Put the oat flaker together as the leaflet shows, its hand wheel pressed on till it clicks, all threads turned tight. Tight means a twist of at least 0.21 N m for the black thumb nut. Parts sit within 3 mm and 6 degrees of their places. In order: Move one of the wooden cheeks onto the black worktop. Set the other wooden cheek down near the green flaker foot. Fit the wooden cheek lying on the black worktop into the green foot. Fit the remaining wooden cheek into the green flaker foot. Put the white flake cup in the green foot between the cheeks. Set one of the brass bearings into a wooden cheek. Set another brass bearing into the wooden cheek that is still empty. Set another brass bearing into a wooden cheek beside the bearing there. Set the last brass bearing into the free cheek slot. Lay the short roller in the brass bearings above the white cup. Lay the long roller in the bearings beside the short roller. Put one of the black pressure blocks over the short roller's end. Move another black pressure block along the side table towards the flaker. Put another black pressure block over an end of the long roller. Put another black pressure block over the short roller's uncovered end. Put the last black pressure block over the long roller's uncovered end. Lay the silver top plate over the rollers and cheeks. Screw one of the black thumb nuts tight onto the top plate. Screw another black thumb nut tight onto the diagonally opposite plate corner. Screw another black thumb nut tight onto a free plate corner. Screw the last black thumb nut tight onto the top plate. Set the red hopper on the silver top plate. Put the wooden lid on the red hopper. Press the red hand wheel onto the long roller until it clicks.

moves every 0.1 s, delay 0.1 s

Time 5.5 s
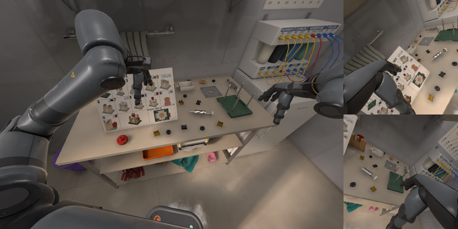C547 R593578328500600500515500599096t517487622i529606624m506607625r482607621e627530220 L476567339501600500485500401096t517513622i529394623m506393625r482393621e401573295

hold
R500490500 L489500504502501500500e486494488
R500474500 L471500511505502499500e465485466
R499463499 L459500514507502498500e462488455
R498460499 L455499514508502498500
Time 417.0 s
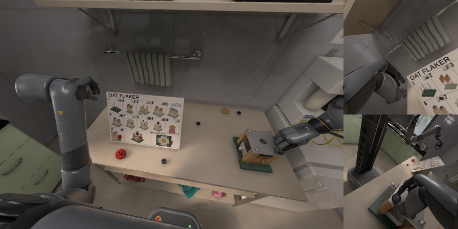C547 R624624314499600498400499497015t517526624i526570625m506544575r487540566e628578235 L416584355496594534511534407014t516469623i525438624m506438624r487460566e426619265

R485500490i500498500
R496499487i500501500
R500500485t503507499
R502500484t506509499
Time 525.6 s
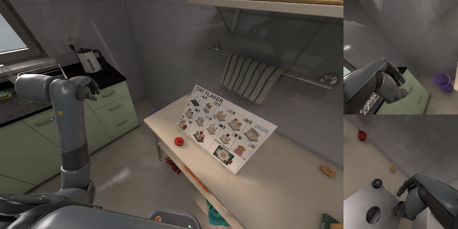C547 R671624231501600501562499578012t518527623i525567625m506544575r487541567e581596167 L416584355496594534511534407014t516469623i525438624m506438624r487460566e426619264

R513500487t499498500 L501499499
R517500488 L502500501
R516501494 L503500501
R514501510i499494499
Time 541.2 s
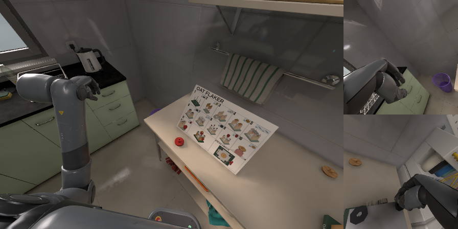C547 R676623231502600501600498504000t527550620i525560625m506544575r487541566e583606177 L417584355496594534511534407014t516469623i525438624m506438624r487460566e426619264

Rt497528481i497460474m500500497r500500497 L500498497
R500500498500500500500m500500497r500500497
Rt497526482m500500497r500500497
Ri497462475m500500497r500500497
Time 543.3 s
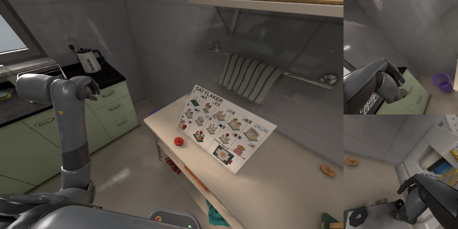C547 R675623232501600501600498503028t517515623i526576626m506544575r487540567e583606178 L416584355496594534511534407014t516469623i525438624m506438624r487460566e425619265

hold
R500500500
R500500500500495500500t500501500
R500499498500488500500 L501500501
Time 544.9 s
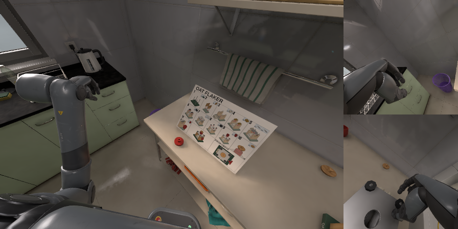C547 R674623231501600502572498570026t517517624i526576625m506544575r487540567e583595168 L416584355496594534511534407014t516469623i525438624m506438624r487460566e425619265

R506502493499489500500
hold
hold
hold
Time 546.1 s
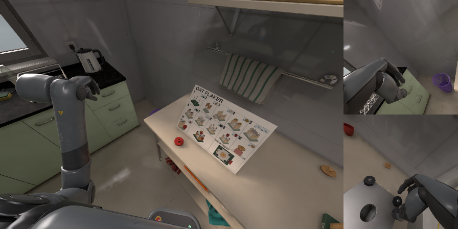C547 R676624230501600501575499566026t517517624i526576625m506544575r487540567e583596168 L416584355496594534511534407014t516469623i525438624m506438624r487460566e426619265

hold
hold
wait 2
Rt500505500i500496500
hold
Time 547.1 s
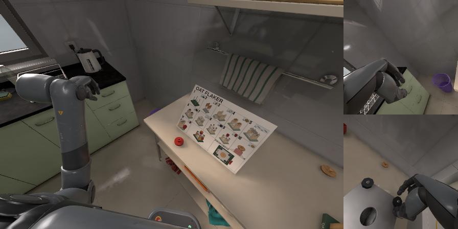C547 R676623230501600501576499565017t517524624i526569625m506544575r487540567e583596168 L416584355496594534511534407014t516469623i525438624m506438624r487460566e425619265

Rt500505500i500496500
Rt500500499i500496501
Ri500496500
Rt500499500i499495500
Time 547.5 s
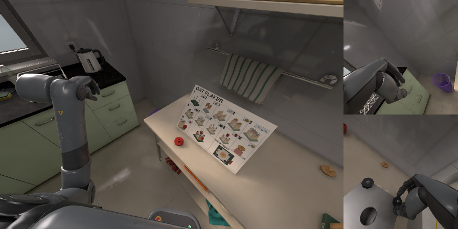C547 R676623230501600501576499565013t517525623i525565625m506544575r487540567e583596168 L416584355496594534511534407014t516469623i525438624m506438624r487460566e425619265

hold
Rt502515497i499485495m500500499r500500499
Rt503531489i497471486m500500497r500500497
Rt505541481i497462476
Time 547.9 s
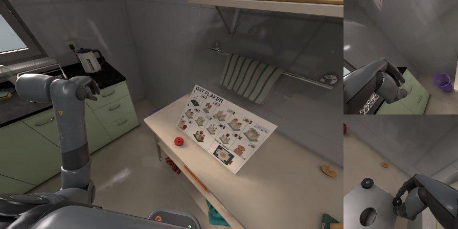C547 R676624230501600501576499565010t516526623i525562625m506544574r487540565e583596168 L416584355496594534511534407014t516469623i525438624m506438624r487460566e425619265

Ri497463477m500500497r500500497
Rt507541481i497461476m500500497r500500497
Rm500500497r500500497
Rm500500497r500500497
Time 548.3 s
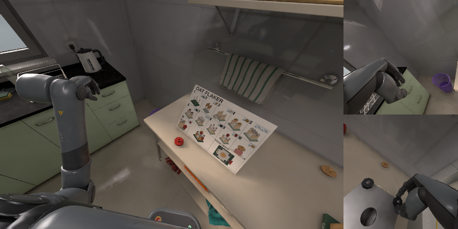C547 R676624230501600501577499564009t515527623i525561624m506544570r487540562e583596168 L416584355496594534511534407014t516469623i525438624m506438624r487460566e425619265

R501500500500500500500
Rm500500497r500501497
hold
Rm500500497r500501498
hold
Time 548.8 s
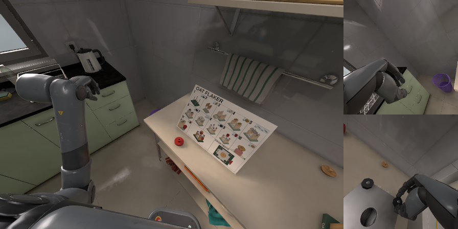C547 R676624230501600501577499564009t515527623i525561624m506544566r487542558e583596168 L416584355496594534511534407014t516469623i525438624m506438624r487460566e426619265

R500500499500502500500m500501498r500501499
R500500499500508500500
R501500499500513500500
R501500499500514500500
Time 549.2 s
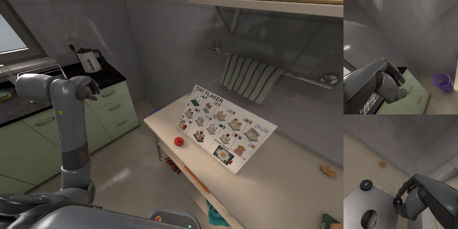C547 R676624230501600501583499555009t513528623i525561624m506545564r486542557e582598169 L416584355496594534511534407014t516469623i525438624m506438624r487460566e426619265

R501500498500514500500t511540481
R501500498500515500500
R501500498499515500500
R501500498499515500500t515540481
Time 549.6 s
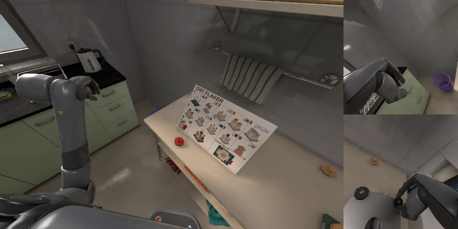C547 R675624230501600501593499536007t509528622i525560624m506545564r486542557e581601171 L416584355496594534511534407014t516469623i525438624m506438624r487460566e426619265

R501499497500514500500
R501499497500513500500
R500500497499512500500t519540481
R500499496499511500500
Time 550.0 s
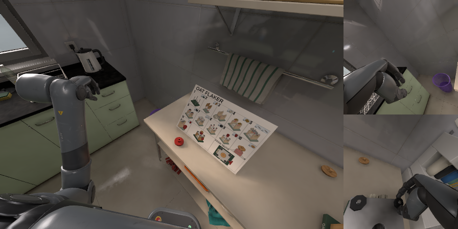C547 R675624230501600501598499519007t506529622i525559624m506545564r486542557e581604174 L416584355496594534511534407014t516469623i525438624m506438624r487460566e425619265

R500499496500510500500
R500499496500508500500t522541480
R500499496499506500500
R500499496499505500500
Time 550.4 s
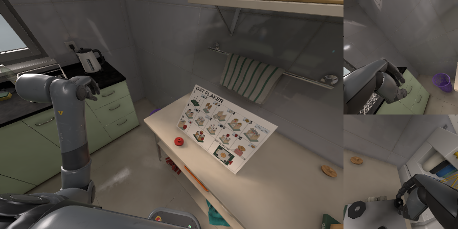C547 R675624230501600501600499510007t506529622i525559624m506545564r486542557e581605175 L416584355496594534511534407014t516469623i525438624m506438624r487460566e425619265

R500499496499505500500
R500499496499505500500t524541480
R500499496500505500500
R500499496500505500500
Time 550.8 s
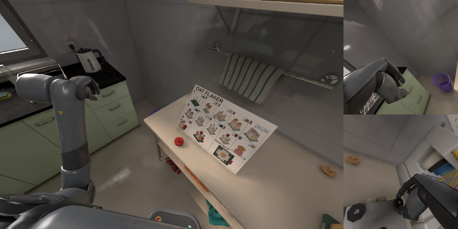C547 R675624230501600500600499505007t507528622i525559624m506545564r486542557e582606176 L416584355496594534511534407014t516469623i525438624m506438624r487460566e425619265

R500499496500505500500
R500499496499506500500t524542479i498463476e502499500
R499500496499506500500
R500500499500499500500
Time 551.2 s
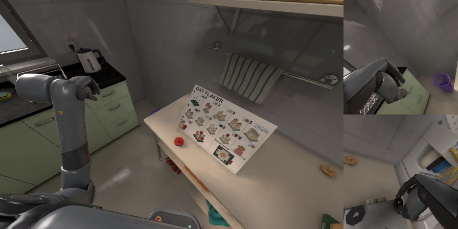C547 R675624230502600500600498500008t509528622i525559624m506545564r486542557e582606176 L416584355496594534511534407014t516469623i525438624m506438624r487460566e425619265

hold
hold
hold
hold
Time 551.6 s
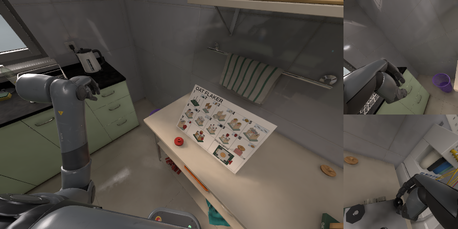C547 R675624230501600501600499504008t510528623i525559624m506545564r486542557e582605176 L416584355496594534511534407014t516469623i525438624m506438624r487460566e425619265

Rt518537484i498468482
Rt509514497i499487495
Rt500499500i500501500
Ri500501500
Rt501498500i500501500
Rt502498500i500501500
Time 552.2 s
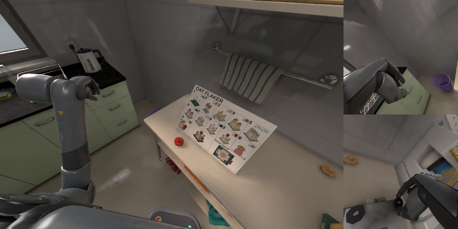C547 R675624230501600500600499503011t508526622i525562625m506545564r486542557e582605176 L416584355496594534511534407014t516469623i525438624m506438624r487460566e425619265

Rt503495500i501504500m500500501r500500501
Rt506491501i501512500m500499505r500499505
Rt506493501i501513500m500500506
Rt505498501i501507500m500500506r500499505
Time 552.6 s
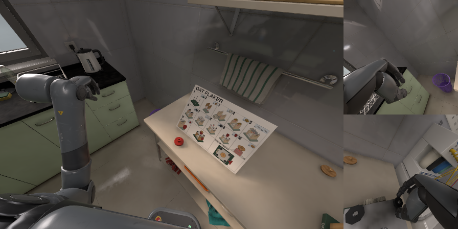C547 R675624230501600500600499502022t513519623i526570625m506544567r487542560e582606177 L416584355496594534511534407014t516469623i525438624m506438624r487460566e425619265

R500497500i500501500m500500506r500499505
R500482500
R500466500t501501500m500499503r500499503
R499472501t501501500
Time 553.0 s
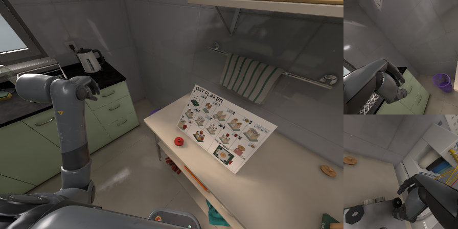C547 R675619230501600500600498502024t516519624i526574625m506544574r487540565e585604177 L416584355496594534511534407014t516469623i525438624m506438624r487460566e425619265

Rm500500501r500500501
hold
R501500500
hold
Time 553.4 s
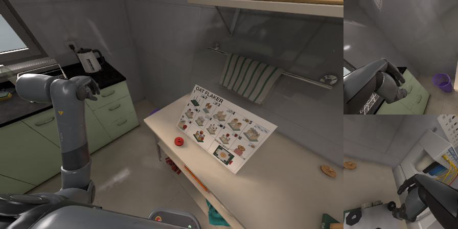C547 R675614230501600500600499502023t517519624i526573625m506544575r487540567e586604177 L416584355496594534511534407014t516469623i525438624m506438624r487460566e425619265

Rt500498500i500504501m500500503
Rt500488501i501514502m500504520
Rt500477500i502525500m500521539
Rt500472498i502525498m500554544
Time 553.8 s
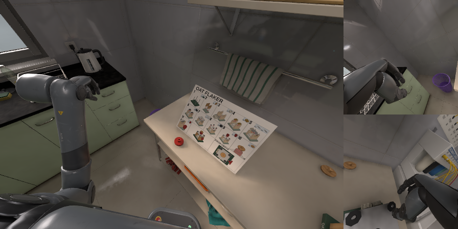C547 R675614230501600500600499502035t517512625i527583627m506545588r487540567e586603177 L416584355496594534511534407014t516469623i525438624m506438624r487460566e425619265

Rt500479497m500553528
Ri501509498m500540509
Rm500519500
hold
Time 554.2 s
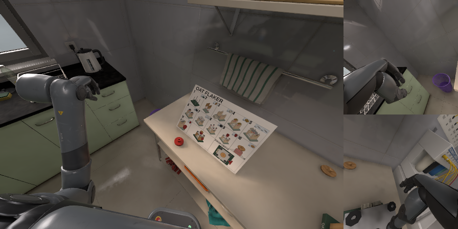C547 R675614230501600500600499502096t517488622i529605624m506602625r487540567e586603177 L416584355496594534511534407014t516469623i525438624m506438624r487460566e425619265

hold
hold
R494502508501498501500t500509502i500496502m500495500
R488504519502495501500
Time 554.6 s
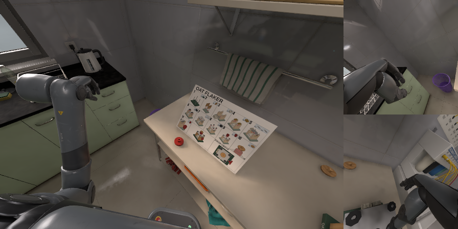C547 R674614231501600501600499503096t517489622i529605624m506606625r487540567e586604177 L416584355496594534511534407014t516469623i525438624m506438624r487460566e425619265

R481506530503491502500i500496501
R476508539504488503500i499494500m500496500
R474510542505487503500m500496500
R473510543505487503500m500496500
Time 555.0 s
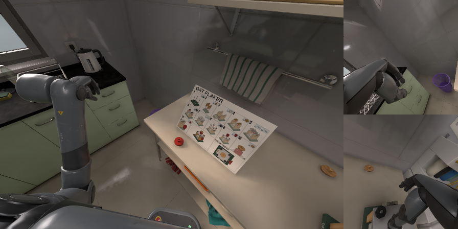C547 R663618249496600507598502522085t517496624i528597625m506599625r487540567e584607180 L416584355496594534511534407014t516469623i525438624m506438624r487460566e425619265

R474509542504487503500t500508501i500498501m500497500r500500499
R474509542504487503500t500501500i500501500r500500501
R475509543505487503500t500499500r500500501e505505510
R477509544505488503500r500500501e507505512
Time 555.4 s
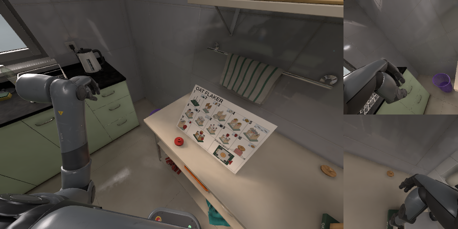C547 R653621265491599511592504538082t517498624i528597625m506597625r487540567e585610184 L416584355496594534511534407014t516469623i525438624m506438624r487460566e425619265

R481509546504488503500e510506516
R483510547504487503500r500500499e512506520
R486510547505487503500i500499500e514505522
R489509548505488503500
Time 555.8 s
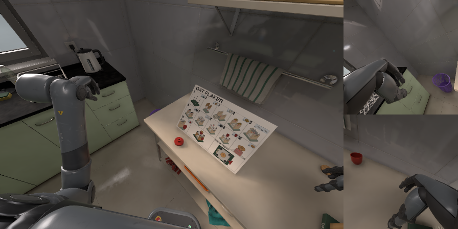C547 R645625285484598515583505555084t517497624i528597625m506597625r487540567e590612192 L416584355496594534511534407014t516469623i525438624m506438624r487460566e425619265

R493508550504488503500
R496508551504488503500
R500509550505488502500
R503509550505489502500
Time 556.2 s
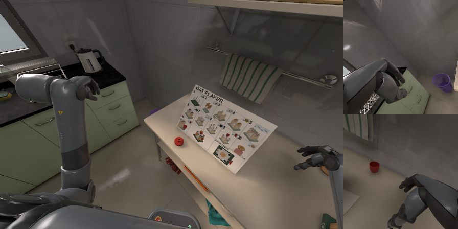C547 R643629307477596517572505570084t517497624i528596625m506597625r487540566e598613206 L416584355496594534511534407014t516469623i525438624m506438624r487460566e425619265

R505508549504490502500
R506507550504490502500
R507508550504489502500
R507508550504489502500
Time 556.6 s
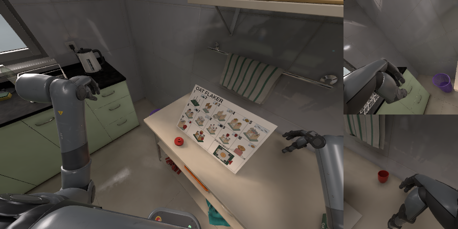C547 R644633329471594517559503581084t517497624i528596625m506597625r487540566e605611223 L416584355496594534511534407014t516469623i525438624m506438624r487460566e425619265

R508508550504490502500
R507508550504490502500
R507508550504490502500
R507508549504490502500
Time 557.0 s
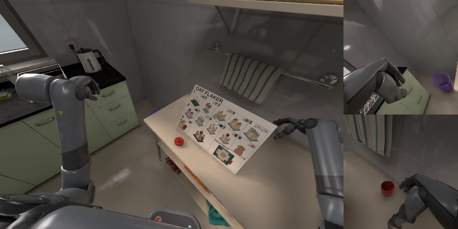C547 R647636351464592517545501589084t517497624i528596625m506597625r487540566e609605244 L416584355496594534511534407014t516469623i525438624m506438624r487460566e425619265

R506506541504492502500
R504504529503494501500
R502502514
R501501504
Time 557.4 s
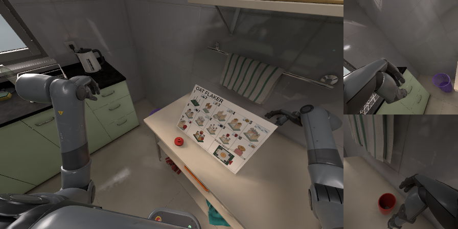C547 R648638364461590517537499593084t517497624i528596625m506597625r487540566e609597259 L416584355496594534511534407014t516469623i525438624m506438624r487460566e425619265

hold
hold
hold
R487509505t500501500i500497500m500498500
